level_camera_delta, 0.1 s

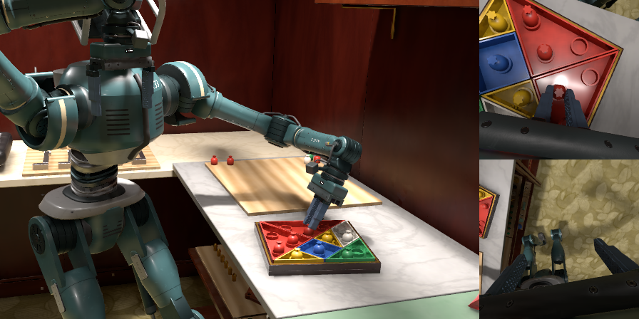R -221 200 1087, 0 100 0, -66 0 -75, 110. L 198 546 1368, -40 90 -15, -35 1 94, 19. Base. Camera 600, 1 27 96, 100 -3 0

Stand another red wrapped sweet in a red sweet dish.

L500492500500500500507 B500500500
